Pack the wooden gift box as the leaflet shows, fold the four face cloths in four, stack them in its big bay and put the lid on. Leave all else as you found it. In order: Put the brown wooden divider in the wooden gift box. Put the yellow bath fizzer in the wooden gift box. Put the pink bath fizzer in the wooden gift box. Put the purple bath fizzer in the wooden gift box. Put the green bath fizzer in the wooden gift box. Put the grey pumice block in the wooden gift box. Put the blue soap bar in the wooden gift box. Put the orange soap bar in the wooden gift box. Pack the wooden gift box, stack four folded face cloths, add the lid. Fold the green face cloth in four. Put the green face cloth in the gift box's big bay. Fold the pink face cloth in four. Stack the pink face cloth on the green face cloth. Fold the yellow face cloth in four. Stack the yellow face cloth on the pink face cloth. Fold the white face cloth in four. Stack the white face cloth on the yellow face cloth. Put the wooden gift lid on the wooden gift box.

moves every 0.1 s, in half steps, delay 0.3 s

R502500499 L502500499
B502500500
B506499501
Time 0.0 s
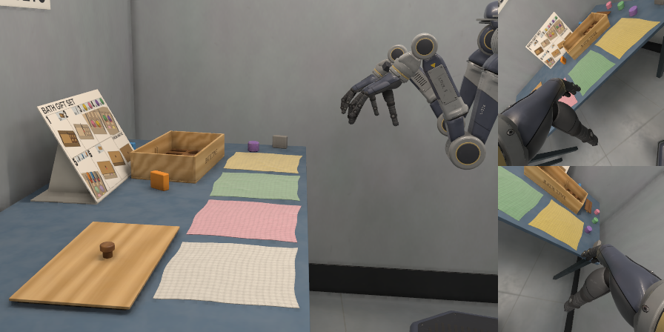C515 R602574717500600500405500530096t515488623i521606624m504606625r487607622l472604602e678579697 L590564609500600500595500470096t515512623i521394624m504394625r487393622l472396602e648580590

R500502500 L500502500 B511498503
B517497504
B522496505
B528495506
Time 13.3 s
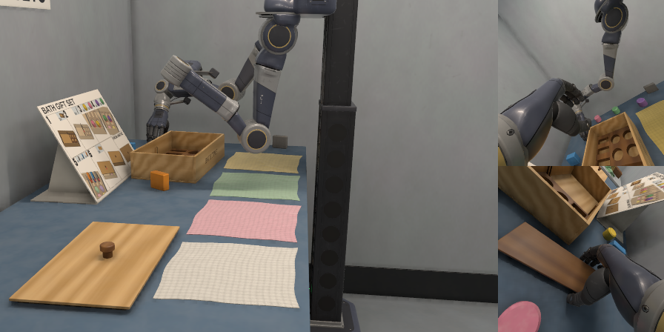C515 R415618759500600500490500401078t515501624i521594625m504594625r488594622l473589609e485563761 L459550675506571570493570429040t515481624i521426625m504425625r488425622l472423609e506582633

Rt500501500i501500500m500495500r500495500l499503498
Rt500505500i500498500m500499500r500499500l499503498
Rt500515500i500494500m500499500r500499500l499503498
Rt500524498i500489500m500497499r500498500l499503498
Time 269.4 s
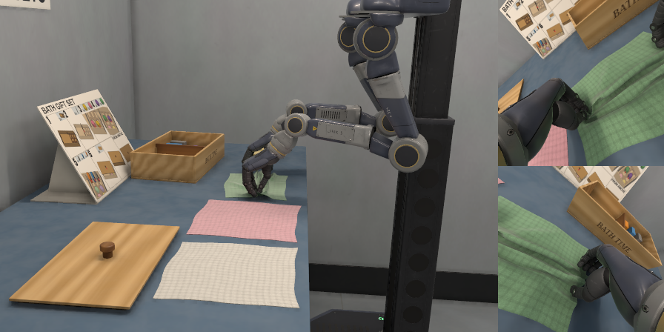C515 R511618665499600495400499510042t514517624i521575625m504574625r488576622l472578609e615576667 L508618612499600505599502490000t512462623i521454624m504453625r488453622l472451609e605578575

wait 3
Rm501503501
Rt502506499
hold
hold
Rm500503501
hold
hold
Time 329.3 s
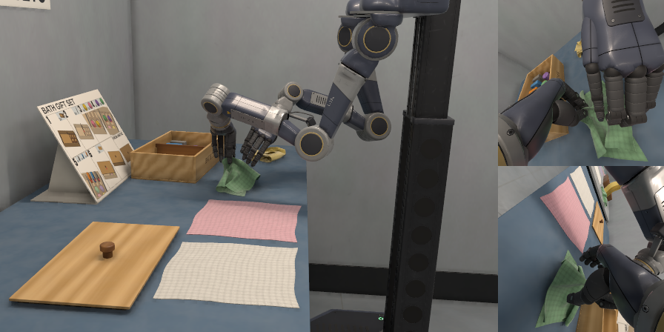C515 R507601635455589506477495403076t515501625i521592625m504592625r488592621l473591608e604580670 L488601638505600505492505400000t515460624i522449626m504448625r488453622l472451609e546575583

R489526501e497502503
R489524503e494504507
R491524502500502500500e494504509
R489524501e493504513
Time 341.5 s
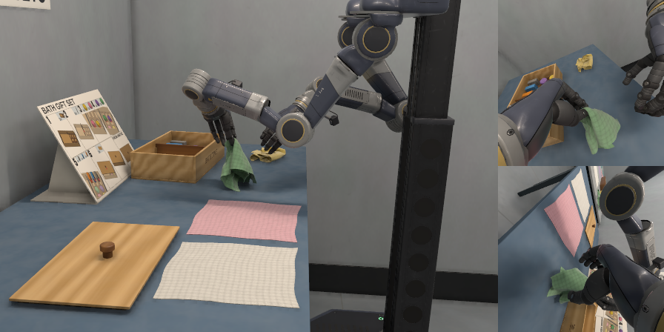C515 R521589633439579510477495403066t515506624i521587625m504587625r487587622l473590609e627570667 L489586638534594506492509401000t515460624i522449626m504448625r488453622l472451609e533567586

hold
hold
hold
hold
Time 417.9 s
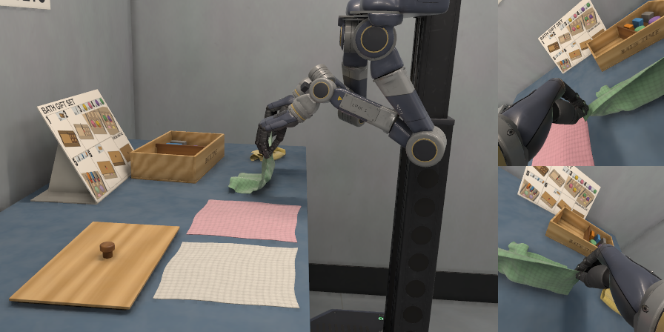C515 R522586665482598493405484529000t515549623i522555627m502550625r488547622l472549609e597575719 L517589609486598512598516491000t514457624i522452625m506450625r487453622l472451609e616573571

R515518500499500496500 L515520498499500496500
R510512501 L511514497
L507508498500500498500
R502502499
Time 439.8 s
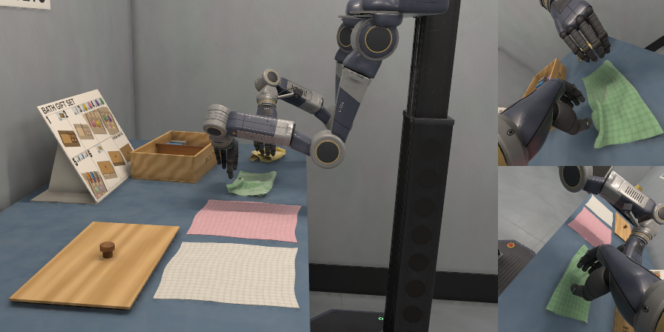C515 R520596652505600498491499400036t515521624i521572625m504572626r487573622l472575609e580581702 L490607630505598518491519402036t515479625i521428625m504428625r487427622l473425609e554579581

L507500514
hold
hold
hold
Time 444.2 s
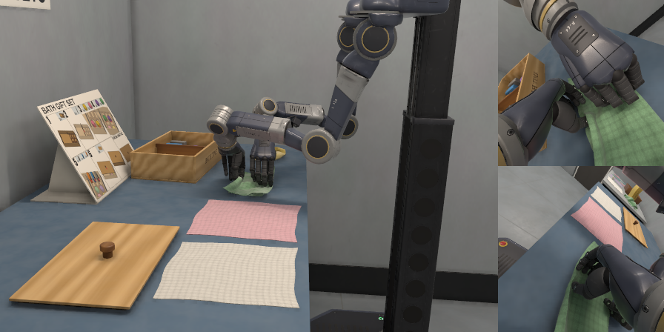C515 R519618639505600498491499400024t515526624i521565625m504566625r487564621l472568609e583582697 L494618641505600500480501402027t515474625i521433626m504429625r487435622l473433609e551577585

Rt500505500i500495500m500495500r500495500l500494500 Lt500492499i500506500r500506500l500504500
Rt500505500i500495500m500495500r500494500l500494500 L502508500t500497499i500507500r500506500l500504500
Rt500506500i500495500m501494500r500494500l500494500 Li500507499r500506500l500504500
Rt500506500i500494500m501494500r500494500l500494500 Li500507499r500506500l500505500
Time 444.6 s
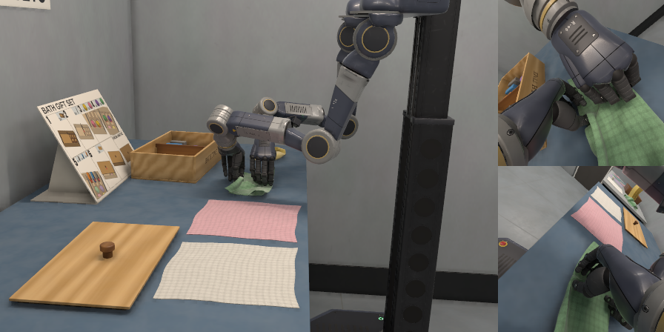C515 R519618639505600498491499400015t515530625i521559625m504561625r487557622l473560610e583582697 L494618641505600499481500402022t515471625i521440626m504429625r487442622l473439609e551577585

Rt500507500i500494500m500494500r500495499l500494500 Lt501486496i499509496m500503499r500495500l500499500
Rt500507499i500494498m500494499 Lt503473490i499514494m500507498
Rt500508499i500494498m500494499 Lt504466484i499518491m500510497
Rt501504499i500499500m500493499 Lr500498500
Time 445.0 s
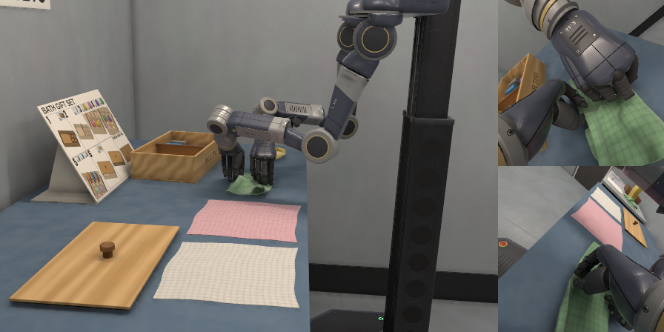C515 R519618639505600498491499400004t515535625i521553626m504556626r487550622l472553610e583582697 L494618641506600500480501402016t515468624i521444626m504430625r487450622l473444609e551577585

Rt501511497i500497499m500497499 Li500517492r500501500l500501500
Rt503524490i498489495m501494496 Li503518492m500502500
Rt505536483i497482491m501491494 Lt506478489i503520492r500502500
Rt506537481i498482491m501489494 Lm500502500l500501500
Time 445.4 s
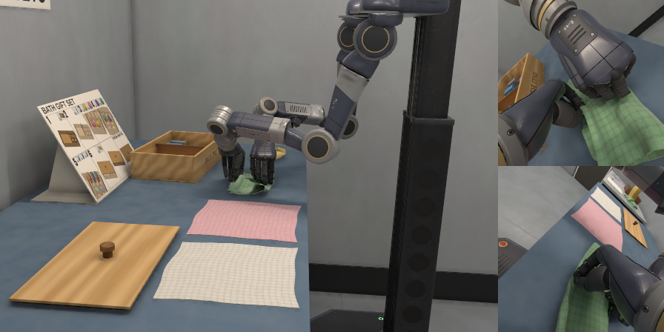C515 R519618639505600498491499400000t514537626i521547625m504552626r487547621l472549610e583582697 L495618640506600499480501402000t513455621i516447624m504439623r487443622l473442609e551577585

L504506499t505477488i499520491r500502500l500502500
Lt505476487i500521491m500502499
R500506500t507533482
Li499521491r500501500l500501500
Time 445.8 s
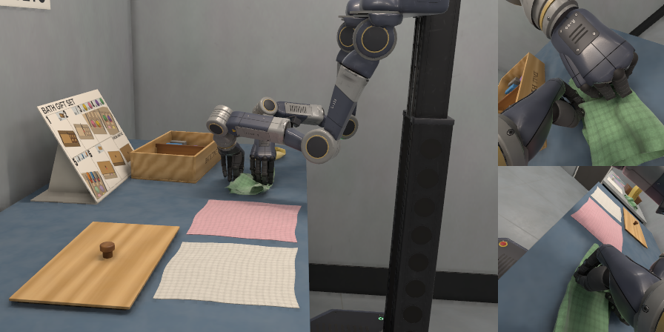C515 R519618639505600498491499400000t512543624i521546624m503552626r487547621l472549610e583582697 L494618641506600500480501402000t514454621i520447625m504441622r487445622l473443609e551577585

Lt506475487
Li499521490m500501500r500501500l500501500
R500506500 Lt507477488i499522490l500501500
Li498522490m500502500r500501500
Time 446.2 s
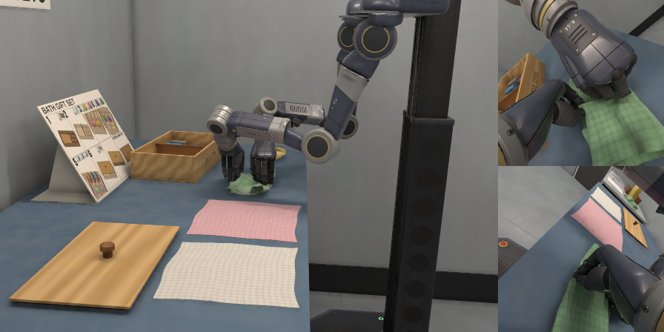C515 R519618639505600498491499400000t512543624i521545624m503552626r487547621l472549610e583582697 L494618641506600500480501402000t513454621i520447626m504443622r487447622l473445609e551577585

Li497522490l500501500
Lt507478488m501503499r500501500
hold
Li497522490l500501500
hold
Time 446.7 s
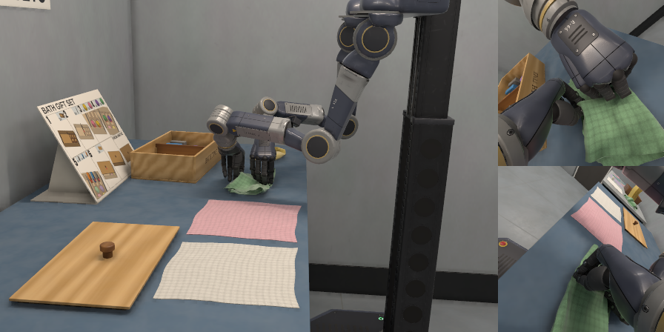C515 R519618639505600498491499400000t512543624i521545624m503552626r487547621l472549610e583582697 L494618641506600500480501402000t512450620i522448626m504442623r487448622l473446609e551577585

hold
Lt507477487m500503499r500501500
hold
Li497523489
Lm500503499
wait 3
R500502500 L503504497
R500498500 L503500497
R500494500 L502494499
R502490500t508528484 L500488498t507479488
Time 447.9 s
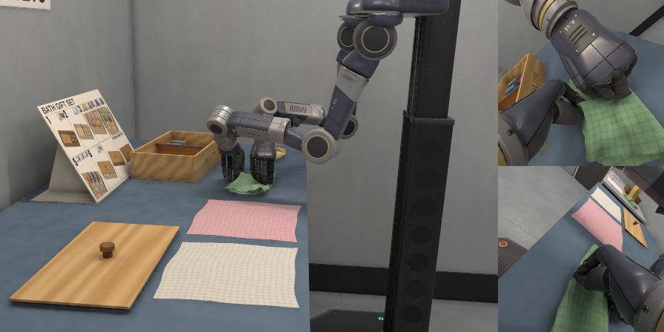C515 R519618639505600498491499400000t512543624i521545624m503553626r487547621l472549610e583582697 L494618641506600500480501402000t512450620i522448626m504442623r487449622l473447609e551577585

R502486500 L500486500i497520490
R502484499 L502484500t508481489
R502484499 L502482500i497518491
R502482500 L502482500
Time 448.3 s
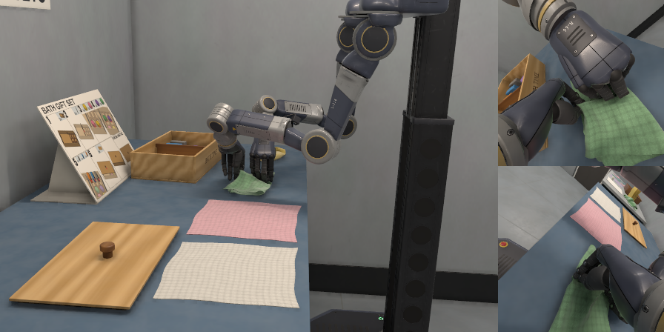C515 R519616639505600498491499400000t512549622i521544623m503552626r487547621l472549610e582582697 L494616641506600499480500402000t511447619i522452625m504440624r487449622l473447609e551577585

R502480500 L502480500
R502480499 L502480500
R502480500 L502478499
R500480500t504503500i500502501m501496498r500504500l500504500 L502480499
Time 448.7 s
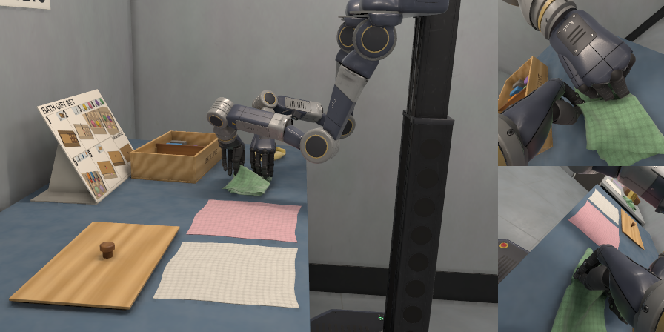C515 R519612639505600498491499400000t512549622i521544623m503552626r487547621l472549610e581581698 L494612641506600499480500402000t510446619i522453625m504440624r487449622l473447609e550577585

R500484500t504502500 L500484500
R502490499t503499500i501503501m500497499 L500488500
R502494499t502497501i501503501m500498499 L502494500
Rt502496501i501503501
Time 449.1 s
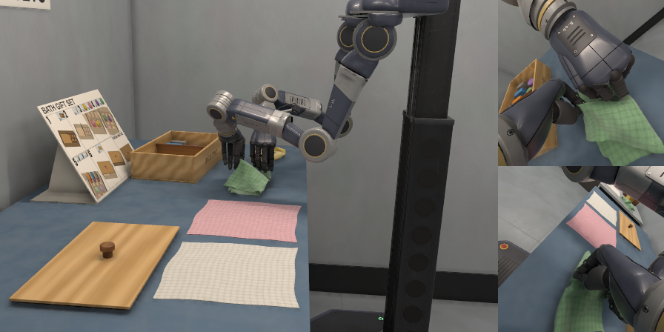C515 R518607639505600498491499400000t512548622i521546624m503553626r487549621l472550610e579581700 L494607641506600499480500402000t510446619i522453624m504440624r487449622l473447609e549577585

R502502500t502498500
Rt502498500
Ri501502501m500498499
hold
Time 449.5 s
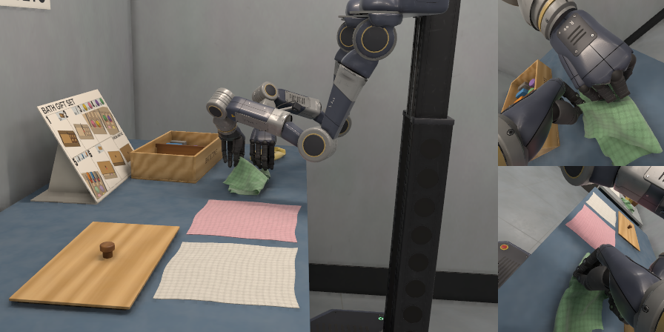C515 R519606639505600498491499400000t512546623i522547625m503553627r487551621l472553610e578581700 L494606641506600499480500402000t510446619i522453624m504440624r487449622l473447609e548576585

Rt501499500
Rt501498500
hold
Rt501499500
R503498503t501497501i501504502m500500499r500502501l500502500
R503492511t500485502i502514503m499511501r500511502l498511502 L502498499
R505486522t500470502i502530503m498525501r500522502l498522502 L504496499501498502500
R508480533t501466501i501535501m500528500r500531500l501530499 L504496499
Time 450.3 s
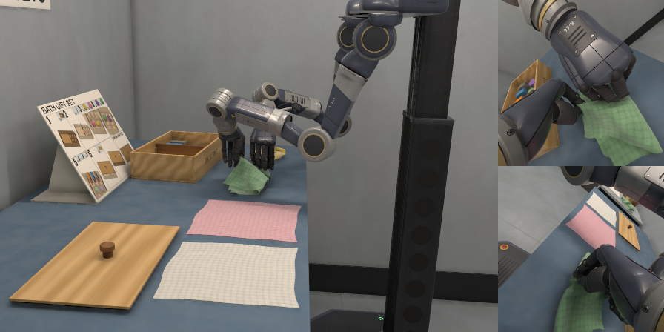C515 R519606639505600498491499400000t512545621i523548625m503552626r487551621l472553610e578581700 L494606641506600499480500402000t510446619i522453624m504440624r487449622l473447609e548576585

R508474541i499523499m502518499r501523498 L504494499501498504500
R508474543i498511498m502511499 L506494500
R508476548t501496500i498502498m501505499l501505499 L506494500499500504500
R507482553498500500500i498501499r500501500 L506494500499500504500
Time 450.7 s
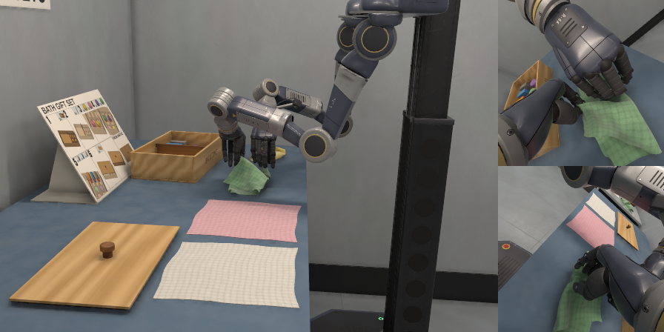C515 R519603644505600498491499400039t512520624i525574628m501574627r487572623l470574612e580581700 L495605641505600500481501402000t510446619i522453624m504440624r487449622l473447609e549577585

R507488562t501500501l500501500 L506494500501498504500
R508490566496498501500i499500500e510500509 L509492498501498504500
R505490567496500501500t501501501e509498513 L513490497501498504500
R505492567496500499500 L521488499502498507500
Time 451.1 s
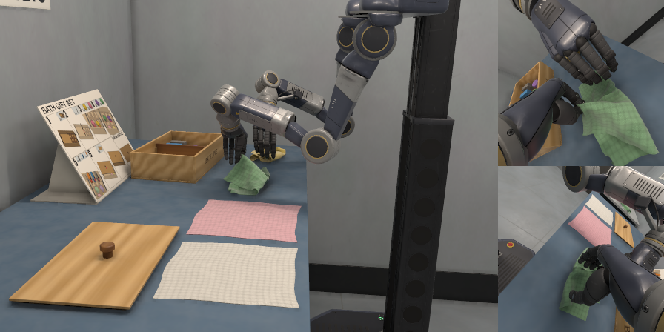C515 R520597655505600497491498400061t513508624i522585626m503584626r488585621l473587609e582581700 L495604641502600500482500402000t510446619i522453624m504440624r487449622l473447609e551577585

R503492561496500499500 L523486498502496509500
R498494547 L526486496500496508500
R492496533 L525486498500498508500
R485500519500500500500 L525486498502498509500
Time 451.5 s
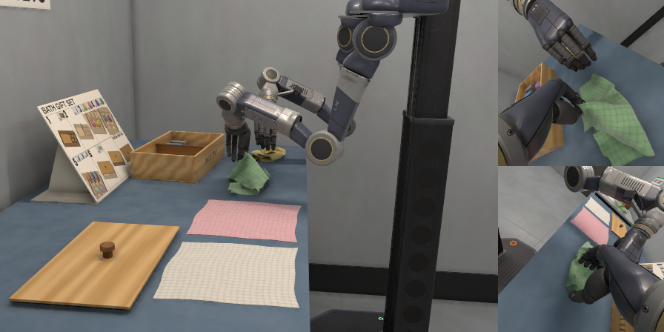C515 R521595669505600494491494401061t514509625i521585626m503585626r488585621l473587609e584581702 L498601640498600501483501401000t510446619i522453624m504440624r487449622l473447609e554579584

R481500510 L526486496502496507500
R482500506 L526486496500496506500
R482500506 L528488497500498508500
R482500508 L530492497501498511500
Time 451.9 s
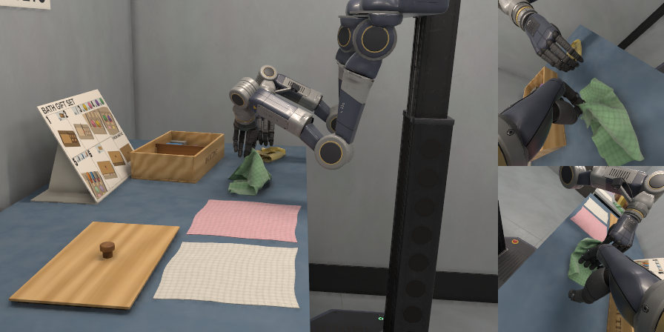C515 R519594677505600492491493401061t515509625i521585626m503585626r488585621l473587609e582580706 L503598640491600502485500401000t510446619i522453624m504440624r487449622l473447609e560581583

R482500508 L532494498501498511500
R482500506 L534496496501498511500
R482500506 L534496496501498511500
R482500508 L534496496502498509500
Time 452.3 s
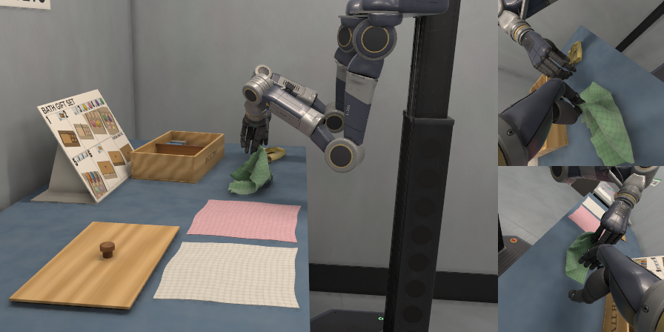C515 R515593679505600493491493401060t515509625i521585626m503585626r488585621l473587609e579578710 L508595639484599502488500401000t510446618i522453624m504440624r487449622l473447609e567582582

R481502503 L534496496502498509500
R483504496 L534498496499498510500
R484506490502500500500 L532500496499498510500
R485506486 L532502496501498511500
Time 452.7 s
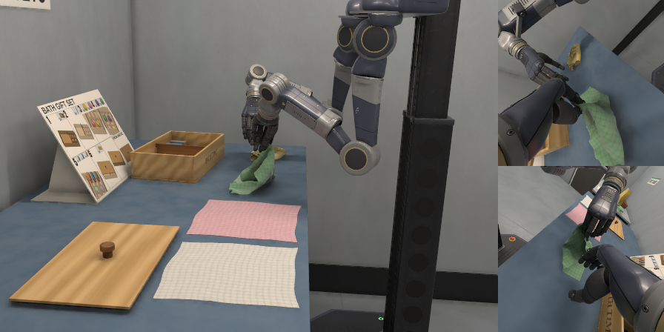C515 R510593681505600493491493401060t515509625i521585626m503585626r488585621l473587609e575576713 L515594639477597503489501401000t510446618i522453624m504440624r487449622l473447609e577583580

R486506482502500500500 L532506496501500511500
R487506480504500501500 L532512496501500511500
R485508480 L532514498502500509500
R485508480502500499500 L532512498502500509500
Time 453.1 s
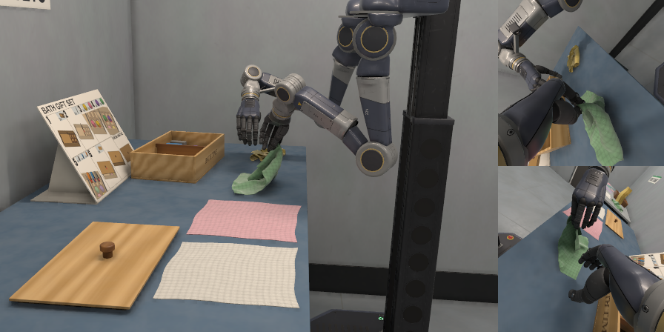C515 R506594679505600493491494401060t515509625i521585626m503585626r488585621l473587609e572575714 L522593638469595503491500400000t510446618i522453624m504440624r487449622l473447609e588582577

R484506481502500499500 L532514496499500510500
R485506480504500501500 L532514496499500510500
R487508480 L532514498501500511500
R485508480502500500500 L530514497501500511500
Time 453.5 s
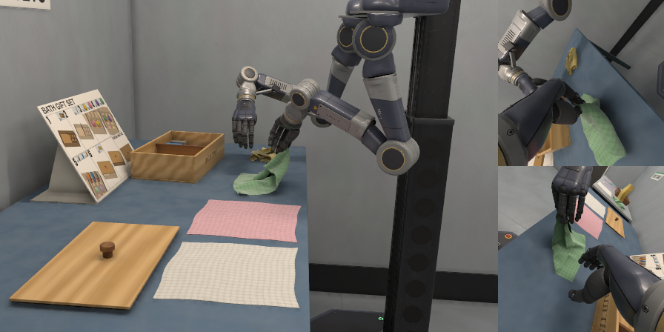C515 R503596675505600496491496400060t515509625i521585626m503585626r488585621l473587609e568574714 L528595638463593504491501400000t510446618i522453624m504439624r487449622l473447609e600580574

R485508478502500500500 L528516497502500509500
R488508474502500500500 L525520498500500506500
R494512467 L523522498500500506500
R496514460 L521522497500500506500
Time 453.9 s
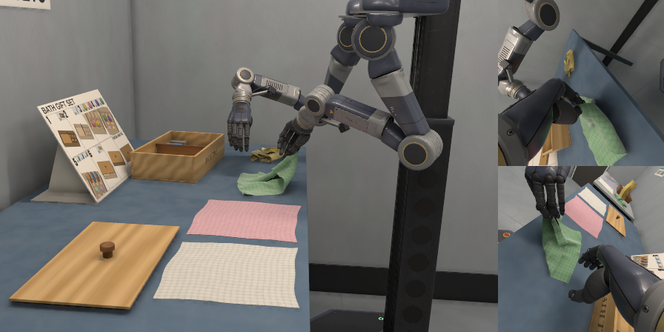C515 R499597670505600498491498400060t515509625i521585626m503585626r488585621l473587609e564573714 L535598637455589504491500400000t510446618i522453624m504439624r487449622l473447609e613574569

R497516456 L519522497500500506500
R497516456e491500494 L519524499500500506500
R499516456 L517524498500500506500
R499516456 L519522499502500507500
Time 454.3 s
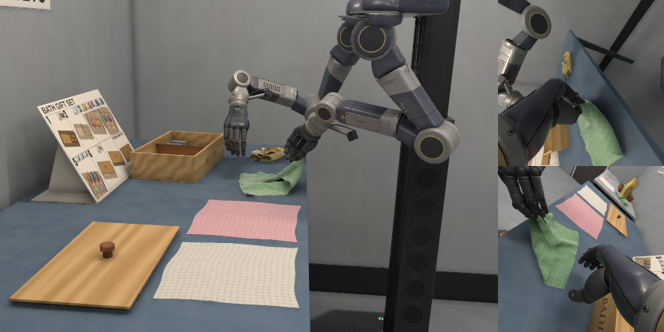C515 R497599663506600499492499400060t515509625i521585626m503585626r488585621l473587609e561573712 L539602637451587505491500400000t510446618i522453624m504439624r487449622l473447609e621569565

R498516458 L517520498502500507500
R498512467 L515518498500500506500
R500508477 L509512498
L504506499
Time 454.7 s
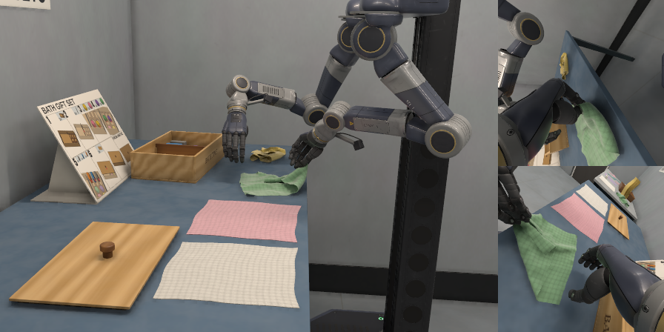C515 R496603653506600499491499400060t515509625i521585626m503585626r488585621l473587609e559573710 L543607636447585505491501400000t510446618i522453624m504439624r487449622l473447609e626564561

hold
hold
hold
hold
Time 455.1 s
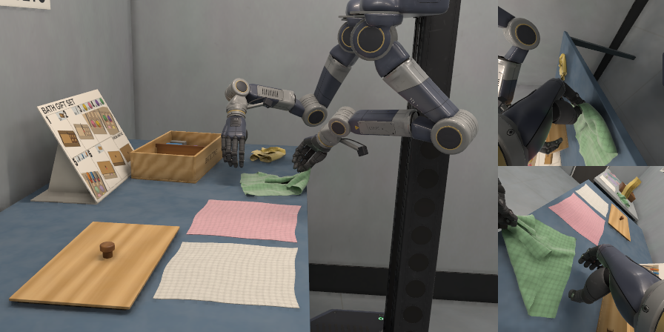C515 R496604648505600499491499400060t515509625i521585626m503585626r488585621l473587609e558573708 L545609636445583505491501400000t510445618i522453624m504439624r487449622l473447609e627561559

R503506495500498500500t501501500m501499500r500499500l500499500
R507510487500494500500t501507500i499497500m501498500
R512516478500490500500t500502500i499499500m500499500
R515520475500488500500t500509499i500495499m500497499
R517520473500486500500t500497500i500500499m500500499
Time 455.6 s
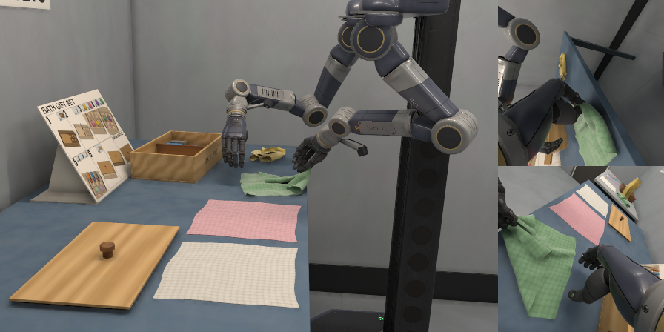C515 R496605647505600499493499400060t515510625i521585626m504584626r488584621l473586609e558573708 L545609636445583505491501400000t510445618i522453624m504439624r487449622l473447609e627561559

R515520473500486500500i500501500
R513522474500490500500m500501500
R511522480500492500500m500501501
R507524487
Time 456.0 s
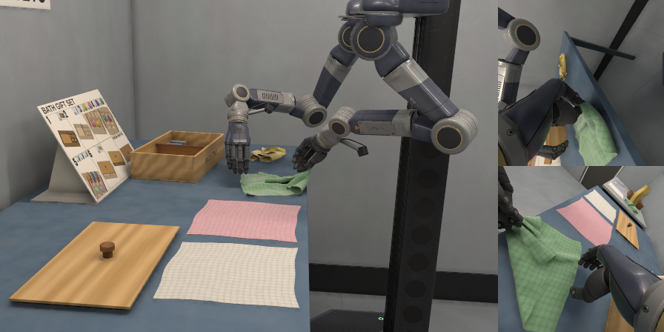C515 R499609642506600499502499400053t515514624i521582625m504582625r488584621l473586609e557573706 L545609636445583505491501400000t510445618i522453624m504439624r487449622l473447609e627561559

R502524492
R501524496
R501522496
R500516498
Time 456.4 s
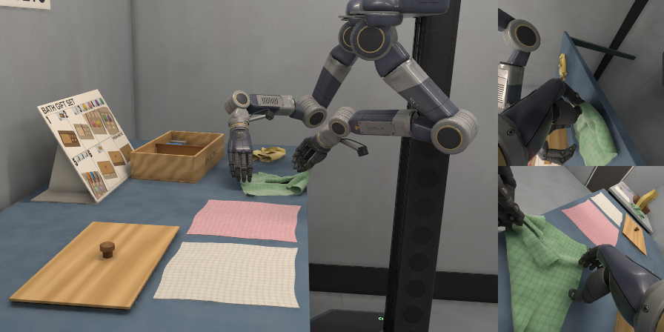C515 R501614638506600500507500400058t515510625i521584626m504584626r488584621l473586609e556573704 L545609636445583505491501400000t510445618i522453624m504439624r487449622l473447609e627561559

R500512498
R500508500
R502506500
hold
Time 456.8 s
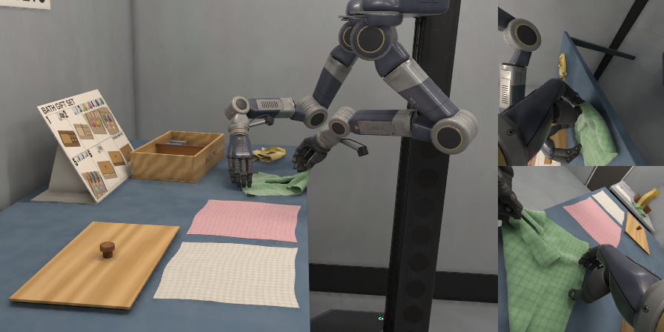C515 R501618638506600500507499400058t515510625i521583626m504584626r488584621l473586609e557574704 L545609636445583505491501400000t510445618i522453624m504439624r487449622l473447609e627561559

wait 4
Rt500505500i500495500m500495500r500495500l500495500
hold
Ri500495500r500495500l500496500
Ri500495500m500495500r500495500l500496500
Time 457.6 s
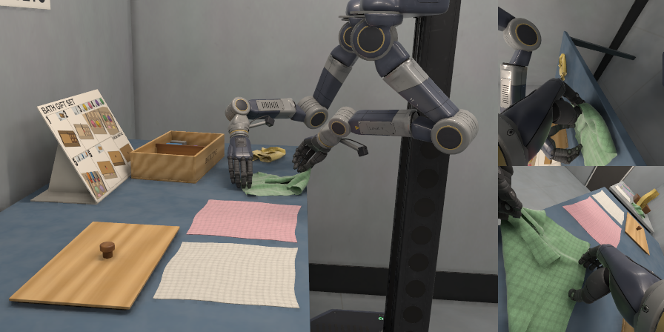C515 R501618637505600499507499400058t515510625i521583626m504583625r488584621l473586609e557574703 L545609636445583505491501400000t510445618i522453624m504439624r487449622l473447609e627561559

Rt500504500i500495500m500495500r500495500l500496500
Rt500504500i500495500r500495500l500496500
Rt500505500i500494500m499500500r500495500l500496500
Rt500505500i500494500r500495500l500496500
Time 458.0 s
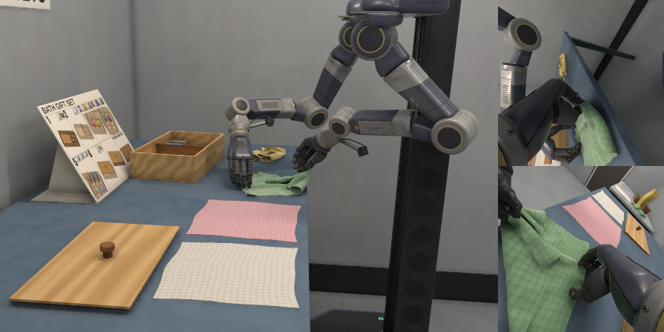C515 R501618637505600499507499400052t515512625i521578626m504582625r488578622l473580609e557574703 L545609636445583505491501400000t510445618i522453624m504439624r487449622l473447609e627561559

Rt500505500i500494500r500495500l500495500
Rt500506500i500494500r500495500l500495500
Rt500506499i500494500r500495500l500495500
R500506500t500507499i500494500r500495500l500495500
